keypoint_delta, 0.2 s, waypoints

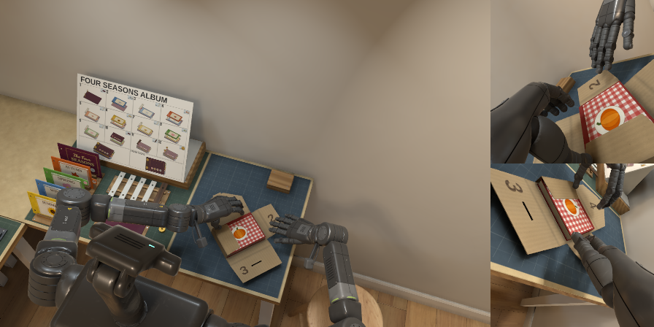R 198 1439 669, 11 99 10, -83 3 56, 30, tips 56 104 75, 26 143 97, 4 154 102, -18 145 97, -40 122 86. L -27 1418 747, 32 93 19, -80 37 -47, 75, tips 15 -2 124, 21 -92 125, 4 -92 125, -12 -92 122, -28 -93 108. Camera 1473, 1 82 57, 100 -2 0

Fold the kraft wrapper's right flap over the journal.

R546515509500498525503496513t500500500i500500500m500500500r500500500l500500500 L499501499497502500504498504t499502500i500500500m500499500r500499500l501500500
